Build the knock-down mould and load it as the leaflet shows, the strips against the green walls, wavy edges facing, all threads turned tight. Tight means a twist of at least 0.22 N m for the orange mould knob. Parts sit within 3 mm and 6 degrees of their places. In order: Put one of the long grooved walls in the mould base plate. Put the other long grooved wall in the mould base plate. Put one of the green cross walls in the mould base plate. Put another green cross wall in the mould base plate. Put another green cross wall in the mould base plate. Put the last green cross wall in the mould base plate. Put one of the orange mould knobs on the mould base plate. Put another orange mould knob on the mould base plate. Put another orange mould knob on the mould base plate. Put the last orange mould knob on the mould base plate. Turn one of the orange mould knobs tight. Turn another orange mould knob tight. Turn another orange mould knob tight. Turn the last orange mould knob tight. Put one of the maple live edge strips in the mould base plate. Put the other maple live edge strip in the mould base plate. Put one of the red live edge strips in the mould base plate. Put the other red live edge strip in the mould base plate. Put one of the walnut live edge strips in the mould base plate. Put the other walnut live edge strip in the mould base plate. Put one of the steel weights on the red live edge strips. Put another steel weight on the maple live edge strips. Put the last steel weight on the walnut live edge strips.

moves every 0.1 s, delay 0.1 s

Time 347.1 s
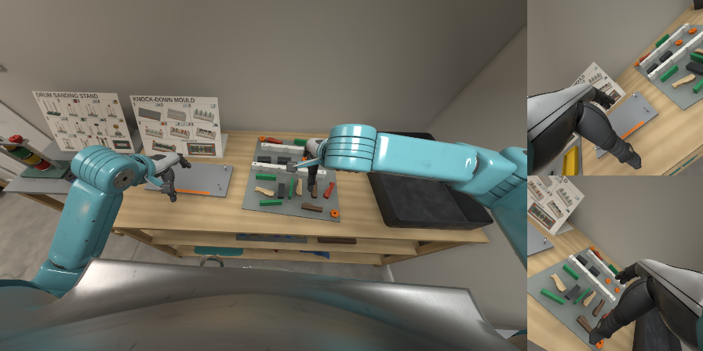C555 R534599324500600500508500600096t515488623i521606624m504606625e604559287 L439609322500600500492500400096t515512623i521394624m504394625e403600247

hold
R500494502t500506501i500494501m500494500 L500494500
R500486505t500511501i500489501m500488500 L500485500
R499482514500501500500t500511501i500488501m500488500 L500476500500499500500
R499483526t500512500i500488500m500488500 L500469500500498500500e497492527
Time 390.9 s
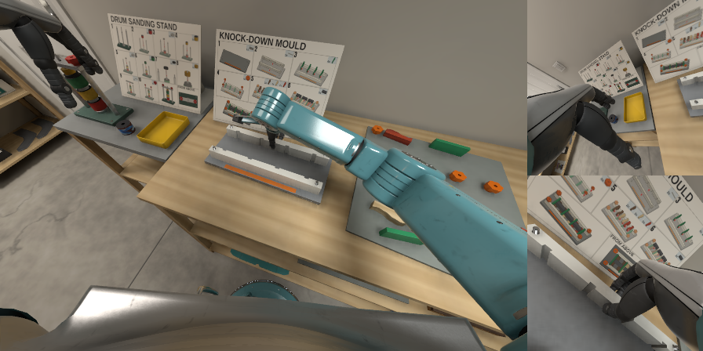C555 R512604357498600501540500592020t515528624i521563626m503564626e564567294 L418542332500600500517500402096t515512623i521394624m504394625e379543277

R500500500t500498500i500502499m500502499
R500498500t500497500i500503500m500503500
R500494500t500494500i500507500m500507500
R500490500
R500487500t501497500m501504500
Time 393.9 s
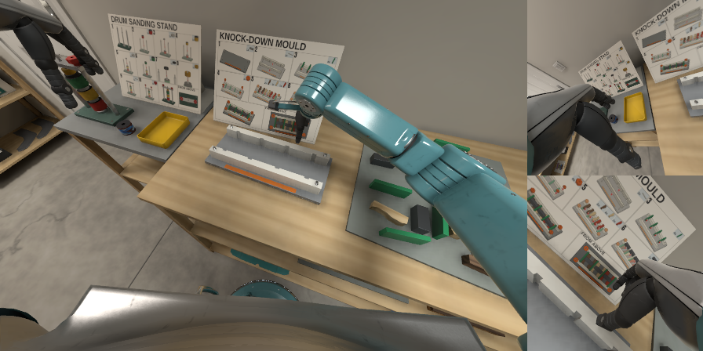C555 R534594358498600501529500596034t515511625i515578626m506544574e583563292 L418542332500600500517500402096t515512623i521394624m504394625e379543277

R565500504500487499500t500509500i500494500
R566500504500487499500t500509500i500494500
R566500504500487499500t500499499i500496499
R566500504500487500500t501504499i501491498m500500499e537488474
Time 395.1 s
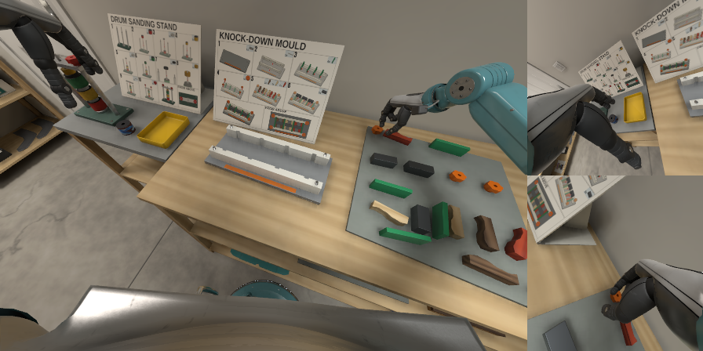C555 R602594362500600500487500599012t515527624i516565625m507543574e620556268 L418542332500600500517500402096t515512623i521394624m504394625e379543277

R502500500500500500500
hold
hold
B500502498
B500510491
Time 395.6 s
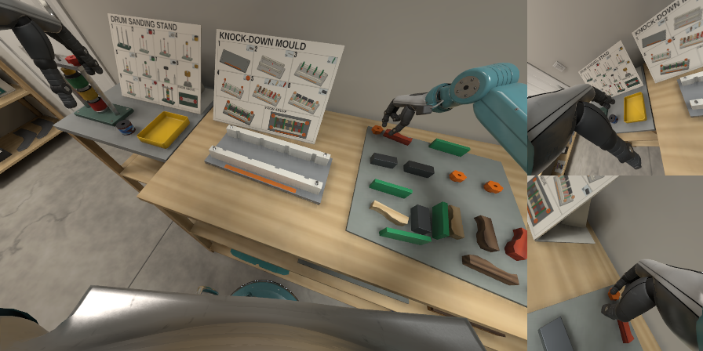C555 R603594362500600500487500599013t515527625i516566626m506543574e620556268 L418542332500600500517500402096t515512623i521394624m504394625e379543277

B500521480
B501532468
B502543459
B502551451
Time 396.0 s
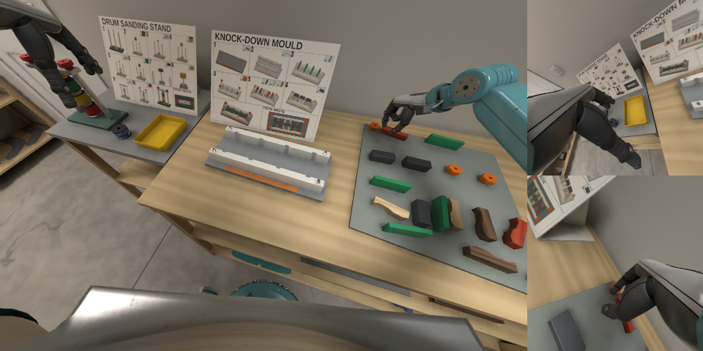C555 R603594362500600500487500599013t515527625i516566626m506543574e620556268 L417541332500600500517500402096t515512623i521394624m504394625e379543277

B502558445
B503562440
B504564438
B504564437
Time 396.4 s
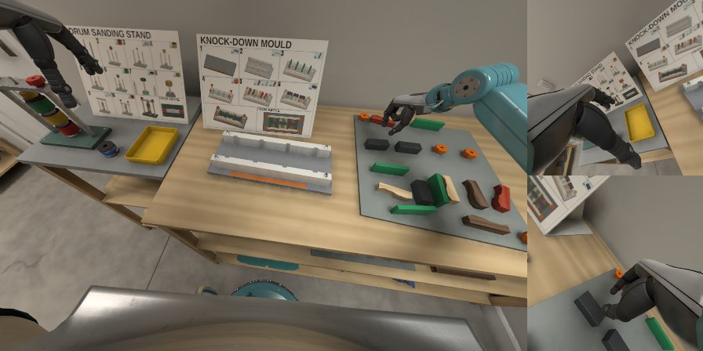C555 R603594362500600500487500599013t515527625i516566626m506543574e620556268 L418541332500600500517500402096t515512623i521394624m504394625e379543277

B504562439
B503558444
B502552450
B502544457
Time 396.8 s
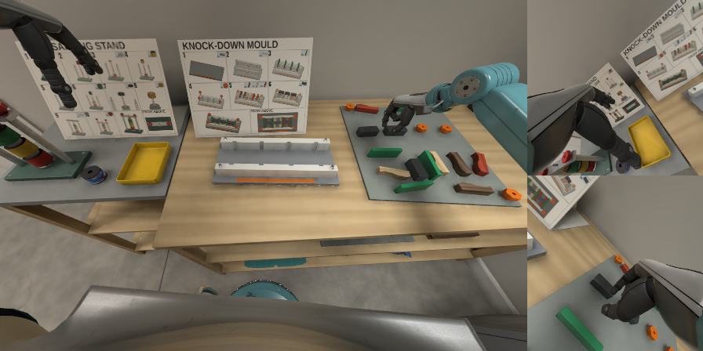C555 R603594362500600500487500599013t515527625i516566626m506543574e620556268 L418542332500600500517500402096t515512623i521394624m504394625e379543277

B501535466
B501524476
B500512487
hold
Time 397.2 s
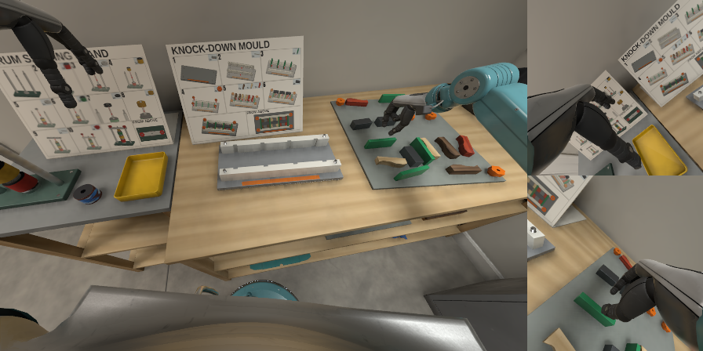C555 R603594362500600500487500599013t515527625i516566626m506543574e620556268 L418542332500600500517500402096t515512623i521394624m504394625e379543277

hold
hold
hold
hold
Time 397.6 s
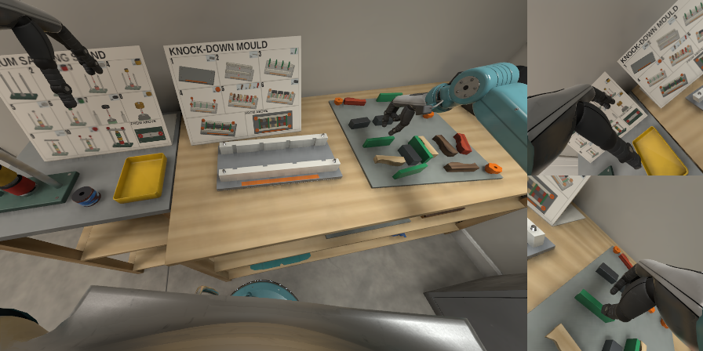C555 R603594362500600500487500599013t515527625i516566626m506543574e620556268 L418541332500600500517500402096t515512623i521394624m504394625e379543277

hold
R501510500
R501519500
R501524499
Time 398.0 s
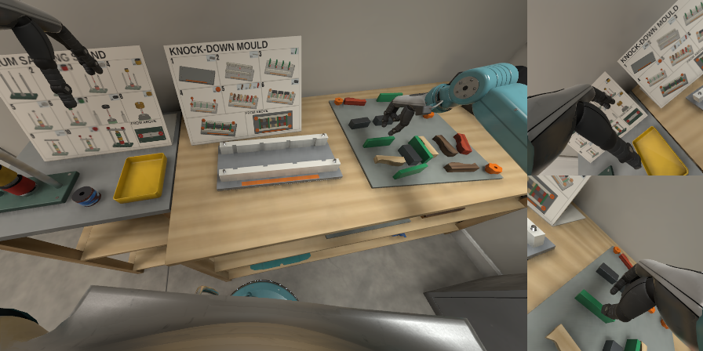C555 R603595362500600500487500599013t515527625i516566626m506543574e620556268 L418542332500600500517500402096t515512623i521394624m504394625e379543277

R501523499
R500520500
R500515500
R500508500
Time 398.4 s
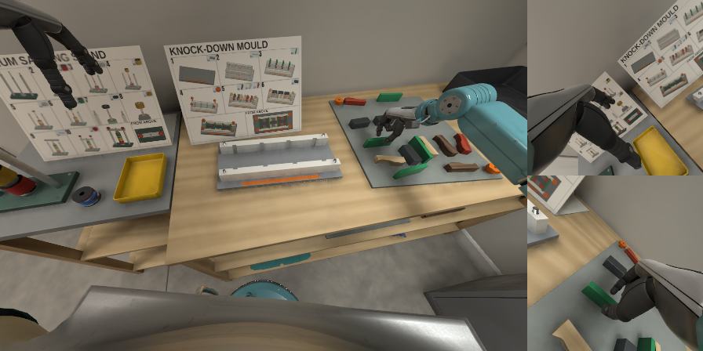C555 R604605362500600500487500599013t515527625i516566626m506543574e619560267 L418542332500600500517500402096t515512623i521394624m504394625e379543277

R500503500
hold
hold
Rt500504500i500496500
Rt500506500i500494500
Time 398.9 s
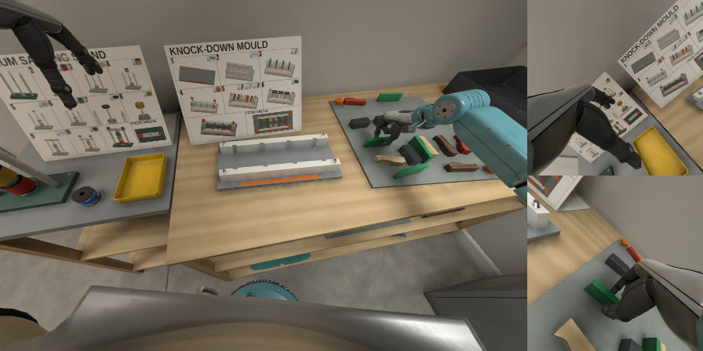C555 R604607362500600500487500599013t515527625i516566626m506543574e619561267 L418542332500600500517500402096t515512623i521394624m504394625e379543277

Rt500506500i500493500
Rt500506500i500493500
Rt500505500i501493500
Rt500506500i501494500
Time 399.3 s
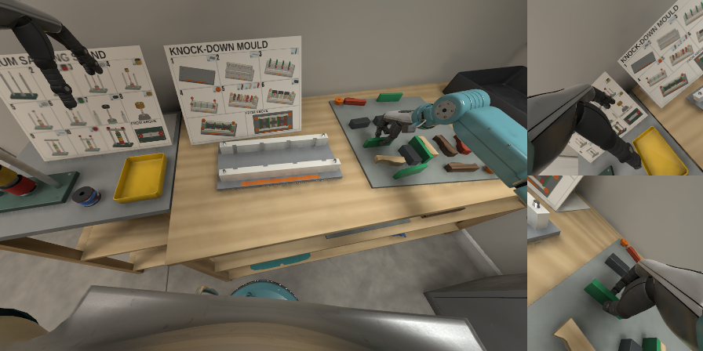C555 R604607362500600500487500599003t515533625i516559626m506543574e619561267 L418542332500600500517500402096t515512623i521394624m504394625e379543277

Rt500504499i501494498m500500499
Rt501509497i502489496m500500497
Rt501514494i502485493
Ri502486494m500500497
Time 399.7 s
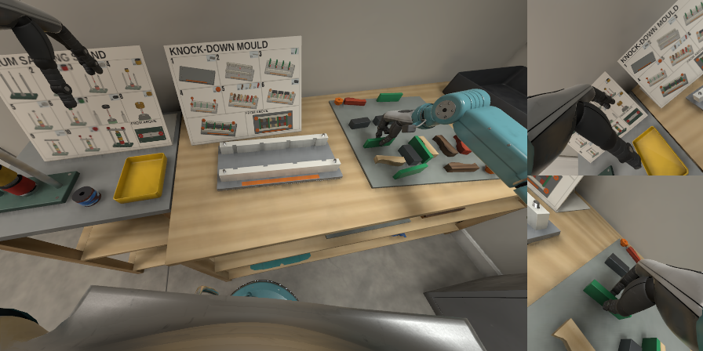C555 R604607362500600500487500599001t515534625i516557626m506543573e619561267 L418542332500600500517500402096t515512623i521394624m504394625e379543277

R500499500i502487495m500500497
R500494500m500500497
R500488500m500500497
R500485500
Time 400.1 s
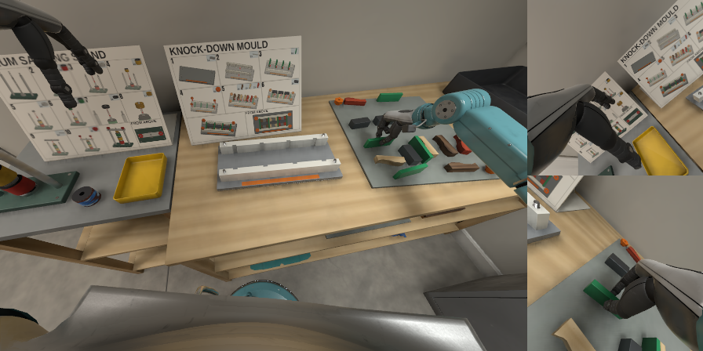C555 R604606362500600500487500599000t515535624i516556626m506544569e619561267 L418542332500600500517500402096t515512623i521394624m504394625e379543277

R500484500t502513496m500500497
R499481500500499500500
R497479500499497500500m500500497
R488478498499494500500
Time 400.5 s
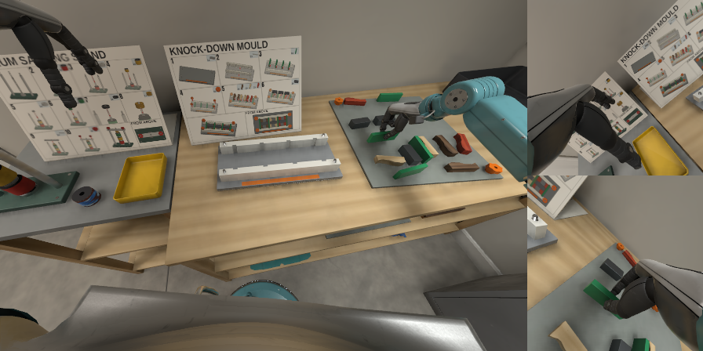C555 R603599362500600500486500599000t515535624i516556626m506544566e620558267 L418542332500600500517500402096t515512623i521394624m504394625e379543277

R477478496500490501500m500501497
R464484493500485500500
R454491491500482500500
R446497489500478500500e493501508
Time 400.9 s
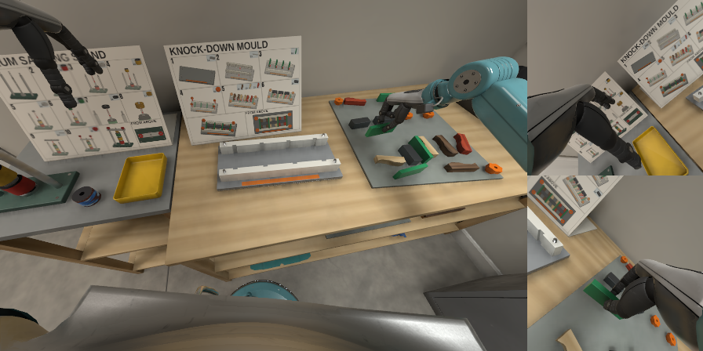C555 R594590360500600500472500596001t515535624i516556626m506545563e619556269 L418542332500600500517500402096t515512623i521394624m504394625e379543277

R441499488500474501500
R438499488500472501500
R438500488499470500500
R438500488499469500500
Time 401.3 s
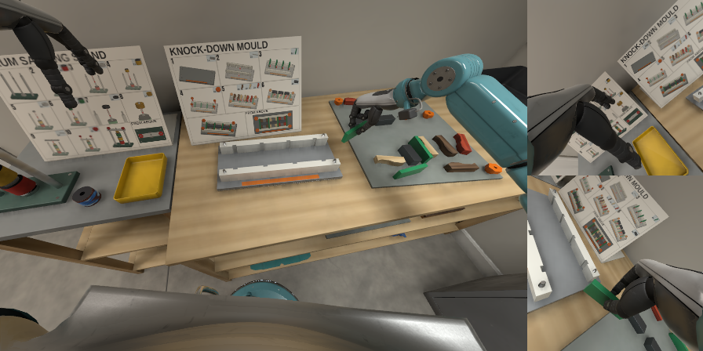C555 R570590355500600500440500580001t515535624i516556626m506545563e615558274 L418542332500600500517500402096t515512623i521394624m504394625e379543277

R438500488500469501500
R438500488500469501500
R438499488500470500500
R439499488500472500500
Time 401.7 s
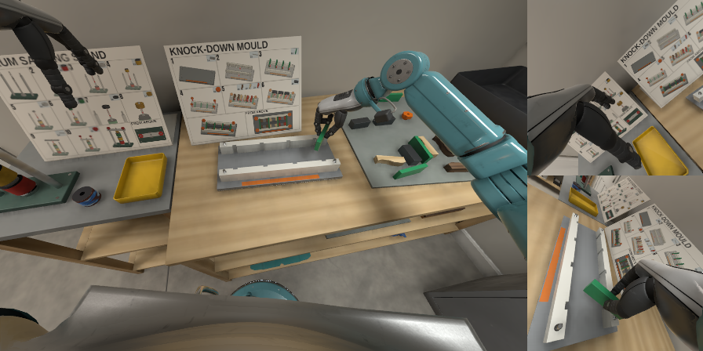C555 R543590350500600500411500545001t515535624i516556626m506545563e602560284 L418542332500600500517500402096t515512623i521394624m504394625e379543277

R441500488500474501500e460496522
R446500489500477501500
R451499491500481500500
R458500492500486500500
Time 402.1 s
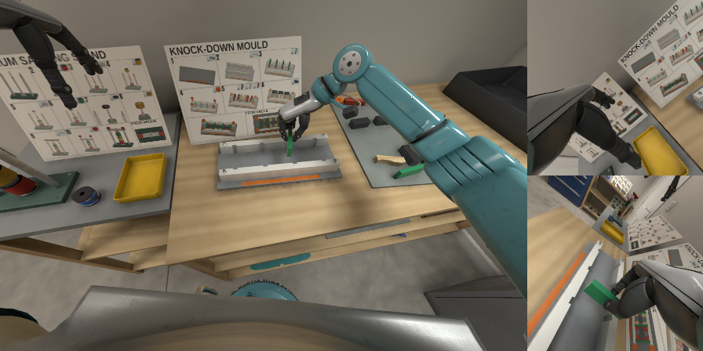C555 R518590345499600500400499508001t515535624i516556626m506545563e586558293 L418542332500600500517500402096t515512623i521394624m504394625e379543277

R466501493500489500500
R476504495500493500500
R484506497500496500500
R492507499
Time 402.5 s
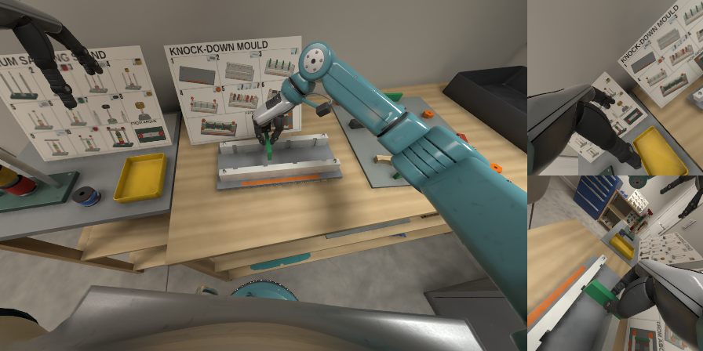C555 R504590343500600499400500490001t515535624i516556626m506545563e573557296 L418542332500600500517500402096t515512623i521394624m504394625e379543277

R498506500
hold
R501501500
hold
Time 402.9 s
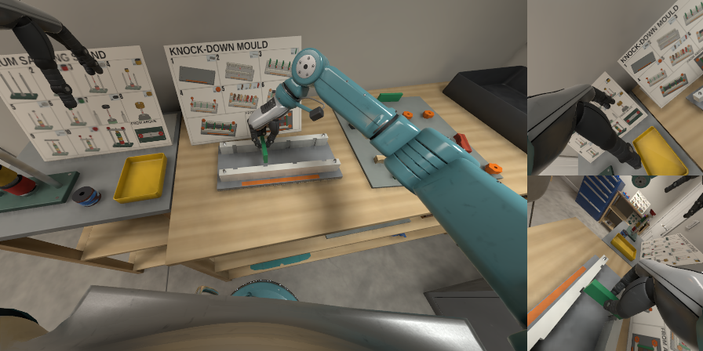C555 R502593342500600499401500489001t515535624i516556626m506545563e571558296 L418542332500600500517500402096t515512623i521394624m504394625e379543277

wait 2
R500502499501500501500
R500503499
R500504499500501501500
R500504499500501501500
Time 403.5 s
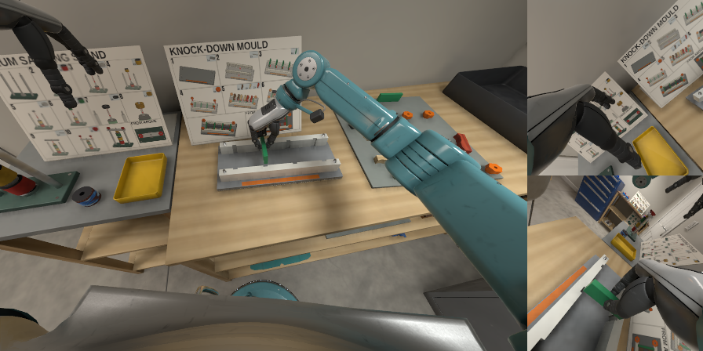C555 R502593342499600500401499489001t515535624i516556626m506545563e572559296 L418542332500600500517500402096t515512623i521394624m504394625e379543277

R500504499
R500502500500500501500
R500502500
R500503500
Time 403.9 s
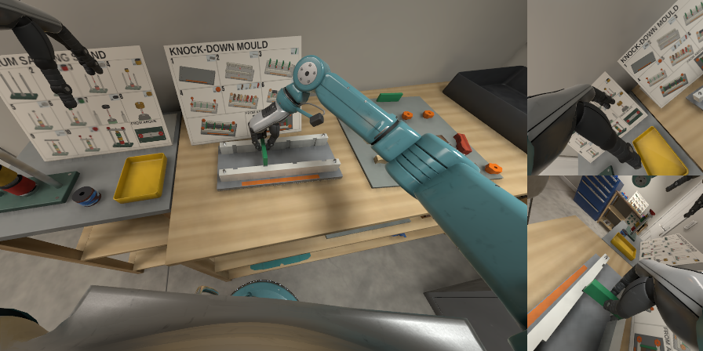C555 R502595342498600500401498490001t515535624i516556626m506545563e572560295 L418542332500600500517500402096t515512623i521394624m504394625e379543277

R500505500
R500505500
R500504500
hold
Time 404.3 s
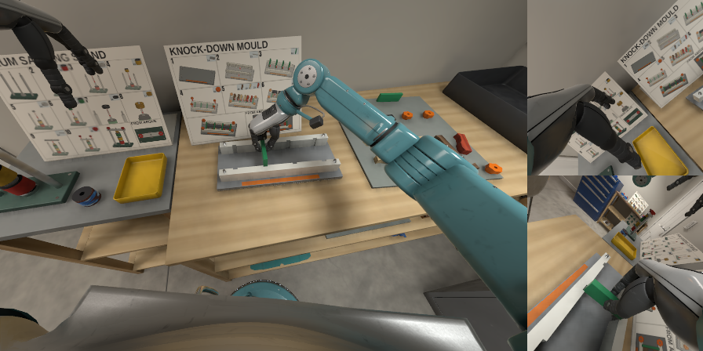C555 R502596342497600500401497490001t515535624i516556626m506545563e572561295 L418542332500600500517500402096t515512623i521394624m504394625e379543277

hold
hold
R500505500
R500510499
R499514500
